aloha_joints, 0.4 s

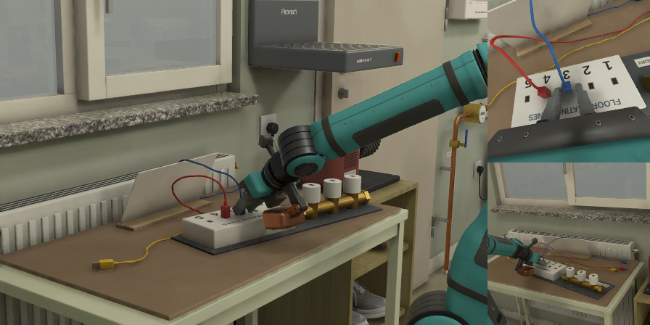R joints -14 -27 143 -52 30 -110, 495 18 75, 71 -23 -67, -31 -95 0, 27. Base. Camera -311 1401 512, 49 -84 -21, -86 -51 1
[-0.247, -0.463, 2.502, -0.903, 0.530, -1.914, 0.25, 0.000, 0.000, 0.000]

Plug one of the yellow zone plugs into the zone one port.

[-0.364, -0.517, 2.443, -0.753, 0.728, -1.987, 0.25, 0.000, 0.000, 0.000]
